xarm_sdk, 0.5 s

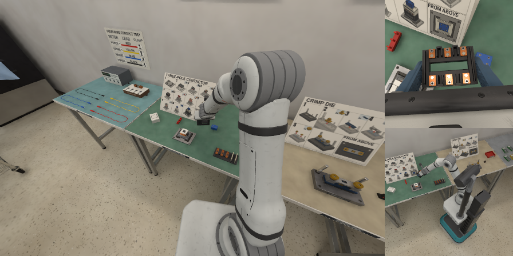R 623 185 135, 61 10 -78, 17 -98 1, 80. Base. Head 9 46. Camera 3 162 687, 69 10 -72, 15 -99 0
arm.set_servo_cartesian([622.6, 185.5, 135.0, 179.1, -38.5, 10.6])
arm.set_gripper_position(616)
base.move(0.0, 0.0, 0.0)
head.move(8.6, 46.1)

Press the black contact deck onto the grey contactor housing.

arm.set_servo_cartesian([550.1, 286.9, 126.9, 180.6, -42.3, -11.7])
arm.set_gripper_position(545)
